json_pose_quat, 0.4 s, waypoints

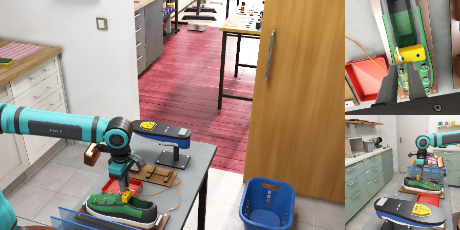R 491 215 992, 1 0 -100, 18 -98 0, 16. Camera 1139 -560 1851, -44 75 -50, 86 50 0
{"arm": {"position": [0.491, 0.215, 0.992], "rotation": [0.001, -0.996, -0.093, -0.006], "gripper": 0.016}}

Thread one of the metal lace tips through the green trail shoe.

{"arm": {"position": [0.489, 0.214, 0.990], "rotation": [0.000, -0.996, -0.093, -0.002]}}
